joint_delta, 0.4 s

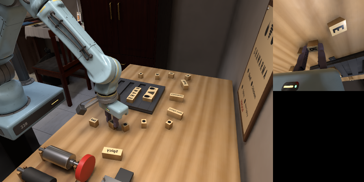R joints 0 37 3 102 -16 48 -77, 576 18 29, 0 -1 -100, -94 35 0, 27. Torso joints 448. Base. Camera 843 -388 449, -32 78 -54, 93 37 -1

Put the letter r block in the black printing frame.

R494467505489489547488492 B500500500
